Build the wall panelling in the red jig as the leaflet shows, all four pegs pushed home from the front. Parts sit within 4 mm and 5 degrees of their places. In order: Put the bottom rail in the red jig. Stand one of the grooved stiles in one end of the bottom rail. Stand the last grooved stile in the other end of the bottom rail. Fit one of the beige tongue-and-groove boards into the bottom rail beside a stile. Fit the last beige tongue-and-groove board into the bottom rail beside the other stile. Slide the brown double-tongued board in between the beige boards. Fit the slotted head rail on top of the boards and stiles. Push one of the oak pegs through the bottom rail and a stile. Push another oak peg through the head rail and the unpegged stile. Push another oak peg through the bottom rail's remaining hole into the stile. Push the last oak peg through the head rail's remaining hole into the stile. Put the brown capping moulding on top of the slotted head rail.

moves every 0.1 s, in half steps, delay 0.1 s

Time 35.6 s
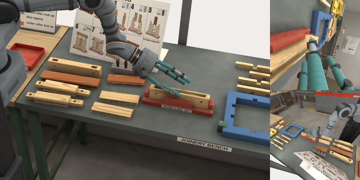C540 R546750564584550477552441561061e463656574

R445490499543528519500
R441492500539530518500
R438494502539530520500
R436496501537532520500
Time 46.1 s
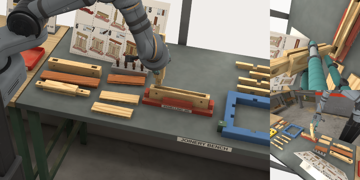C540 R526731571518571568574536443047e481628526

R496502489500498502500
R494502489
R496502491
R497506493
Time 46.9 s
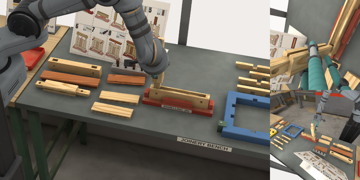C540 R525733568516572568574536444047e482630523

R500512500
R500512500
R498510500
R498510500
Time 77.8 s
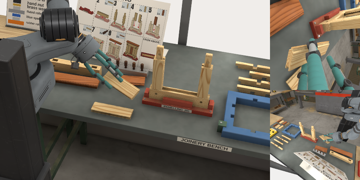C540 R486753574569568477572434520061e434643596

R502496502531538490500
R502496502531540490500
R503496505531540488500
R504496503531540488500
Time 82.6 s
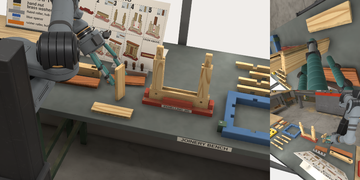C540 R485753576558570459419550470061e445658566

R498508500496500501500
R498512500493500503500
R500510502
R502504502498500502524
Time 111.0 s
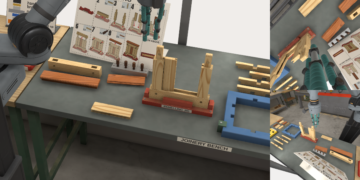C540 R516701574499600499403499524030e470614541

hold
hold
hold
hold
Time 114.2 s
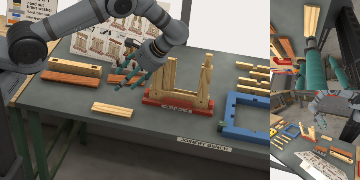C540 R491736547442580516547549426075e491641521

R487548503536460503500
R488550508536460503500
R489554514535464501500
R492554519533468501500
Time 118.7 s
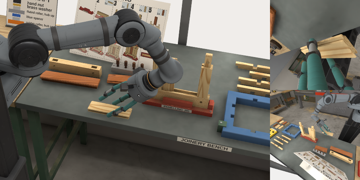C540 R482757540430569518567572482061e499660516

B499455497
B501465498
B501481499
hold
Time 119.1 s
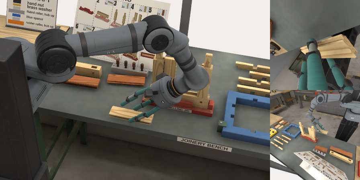C540 R503757534430569519566573481061e519660510

hold
hold
hold
hold
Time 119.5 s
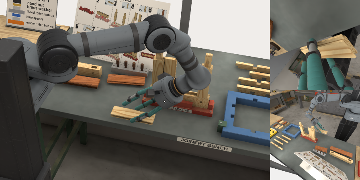C540 R501757534430569519566572481061e518660510

hold
hold
hold
hold
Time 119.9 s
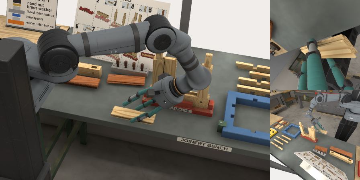C540 R502757534430569519566573481061e518660510

R502496500493510503500
R504492499485522505500
R511488498478532506500
R515486499474540509500e510482490
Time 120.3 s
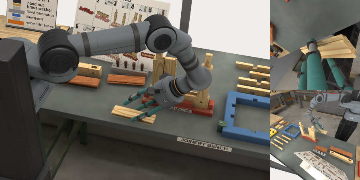C540 R502756534430569520563572472061e518659509

R517488497471544510500e507484485
R520490500471544510500
R521490496471544512500
R523490497471544512500
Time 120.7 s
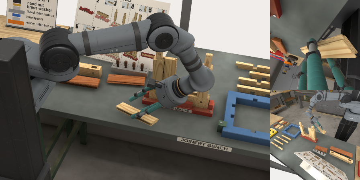C540 R507753534434569528541565436061e520656505

R525492497471544512500
R525492499472544515500
R525492497474546515500
R525492497474546515500
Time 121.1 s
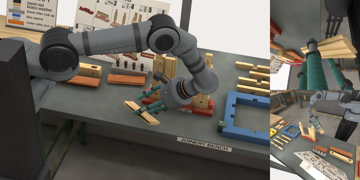C540 R511751533437569534513553416061e520655503

R525494497474544515500
R525494497474544517500
R527494497474546519500
R527494497474544517500
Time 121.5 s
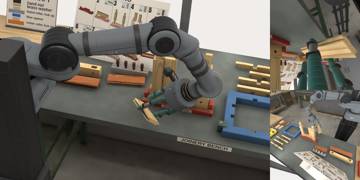C540 R517750533441570541477534409061e521655499

R526496495476544518500
R526496495476544520500
R527496495478546520500
R527496497478546520500
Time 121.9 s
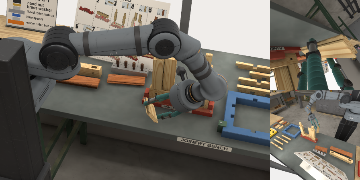C540 R523749532447570547440508420061e521655495

R527496497477544522500
R527498497479544522500
R527498495479546522500
R526498495479546522500
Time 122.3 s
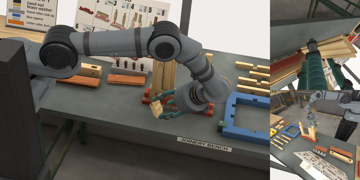C540 R529748531453570553417485446061e522655493

R527498497481544523500
R527498497483544523500
R527500497483546525500
R526502495483546525500
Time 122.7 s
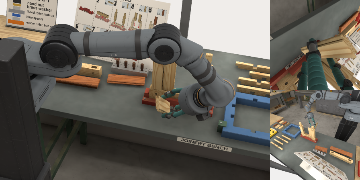C540 R535748531458571557409466476061e522656492

R525502497483544525500
R525502497483544525500
R525502497485546525500
R526504495487546526500
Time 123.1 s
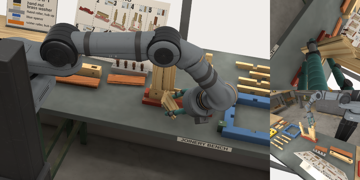C540 R540748530465571561416448512061e522657490

R526506495487544526500
R525506497487546526500
R523508499489546526500
R519510498488544528500e497504487
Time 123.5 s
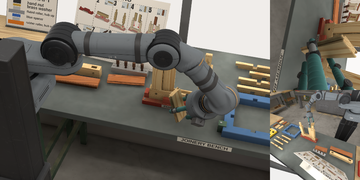C540 R546749529472572564438436545061e522658489

R517514495490544529500e497506487
R515516495491542525500
R511516498494532519500
R505514503495520513500
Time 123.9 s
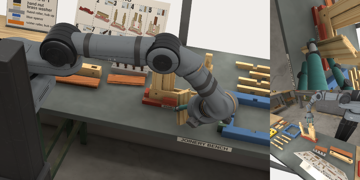C540 R550753528480572567474431567061e522661487

R504508499497510505500
hold
hold
hold
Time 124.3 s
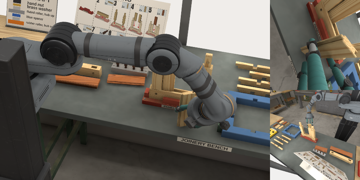C540 R551754528481572567482431570061e522661487

R500506500
R498510500
R498512500
R500510500
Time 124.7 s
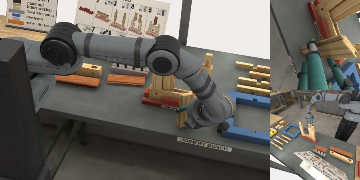C540 R550756528481572567481431570061e522662487

R500506500
R500502500502500500524
hold
hold
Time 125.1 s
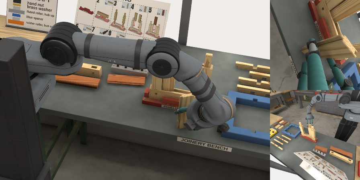C540 R550757528481572567481430569064e522664487

hold
hold
hold
R500498500496502499500
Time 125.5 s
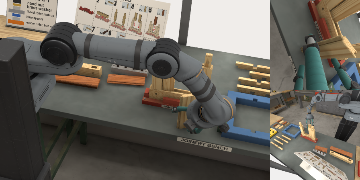C540 R550757528481572567481430569085e522664487

R499486504486510499500
R498472510473518501500
R496466511467520501500
R496466509467520499500
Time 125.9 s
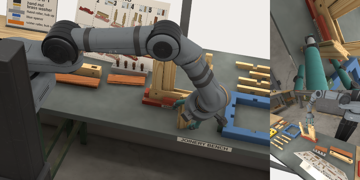C540 R550753530487580558488440579085e521652491

R500468508469520500500
R502468511469520502500
R504470511467520501500
R505472513467520501500
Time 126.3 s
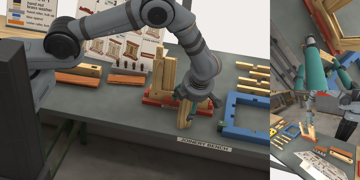C540 R551745532496593536504464593085e515631507

R507472514467520501500
R508474512469518502470
R509482508475514501500
R507492506484510501500e486504550
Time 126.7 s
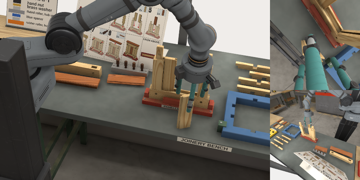C540 R552740534500599516517485597077e510625519

R507496504487506502500e481520555
R501496504489506502500e473532554
R501496504490506500500e467540550
R500496498488506500481e462550547
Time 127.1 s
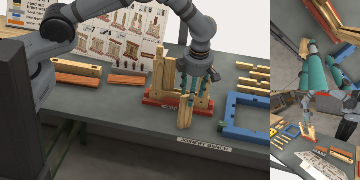C540 R553739535500600509522491597055e507629528

R502500498488506500500e469560541
R502502498488506500500e475564534
R502502498492504500500e481546521
R500502500
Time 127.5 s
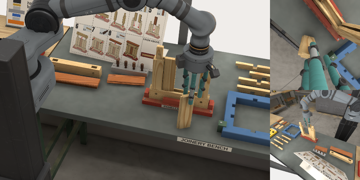C540 R554738535500600501526499597039e500641536

hold
R500502500500500500464
hold
R500500500
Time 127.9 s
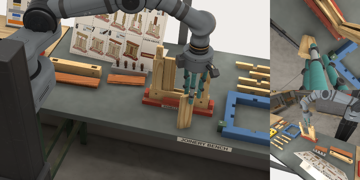C540 R554739535500600500526500597029e499643537

hold
hold
hold
hold
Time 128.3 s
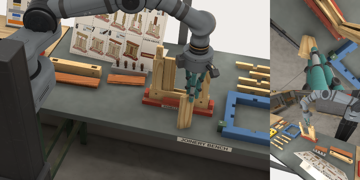C540 R554739535500600500526500597017e499643537

hold
R500498500
R500488500
R500478500
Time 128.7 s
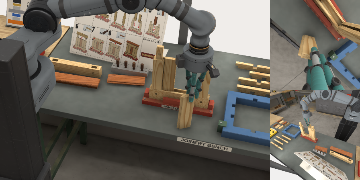C540 R554738535500600500526500597016e499643537

R500472500
R500472500
R500482500
hold
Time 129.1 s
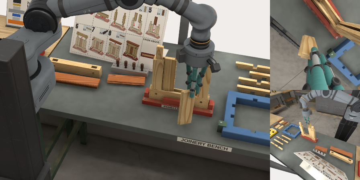C540 R554732535500600500526500597016e498639537

hold
R500494502500488500500
R497488504500474500500
R497484505500462500500
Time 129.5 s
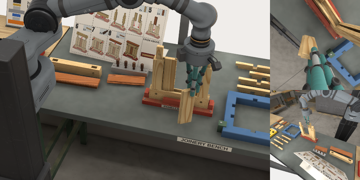C540 R554731535500600500520500598016e498639537

R496484507498452500500
R496484509498448502500
R496486511500448502500
R498486512500448500500
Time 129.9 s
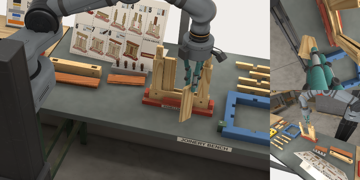C540 R553728537500600500479500598016e497635538

R496488511500446500500
R495488513500446500500
R495488515500446500500
R497488516500446500500
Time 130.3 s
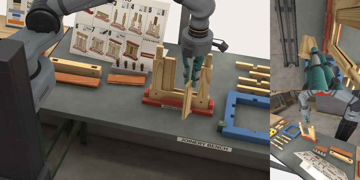C540 R552725540500600500446500584016e496632540

R497490516500448502500
R497490516500448502500
R497492516500448500500
R496490518500446500500
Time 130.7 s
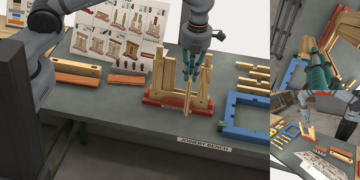C540 R551723543499600500417500556016e496630541

R496490520500446500500
R496492520500448500500
R498492520500448500500
R498490522500446500500
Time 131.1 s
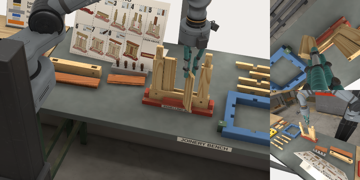C540 R550721547500600500402500518016e495628543

R498492522500446502500
R499494524500448502500
R501494527500446500500
R500492529500446500500
